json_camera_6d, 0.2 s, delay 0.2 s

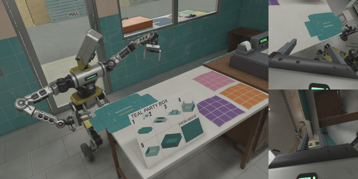R -330 189 1437, 93 -26 24, 10 84 53, 33. L 140 -246 1579, -12 97 -19, -99 -12 2, 110. Base. Camera 1732, -10 -84 -54
{"right": {"position": [-0.330, 0.189, 1.437], "rotation": [0.341, 0.474, -0.812, 0.099, 0.840, 0.533], "gripper": 0.033}, "left": {"position": [0.140, -0.246, 1.579], "rotation": [0.004, -0.194, -0.981, -0.993, -0.119, 0.019], "gripper": 0.110}, "base": [0.000, 0.000, 0.000]}

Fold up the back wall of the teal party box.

{"right": {"position": [-0.330, 0.189, 1.437], "rotation": [0.342, 0.475, -0.811, 0.099, 0.840, 0.533], "gripper": 0.033}, "left": {"position": [0.105, -0.140, 1.524], "rotation": [-0.207, -0.369, -0.906, -0.900, -0.292, 0.324], "gripper": 0.110}, "base": [0.000, 0.000, 0.000]}
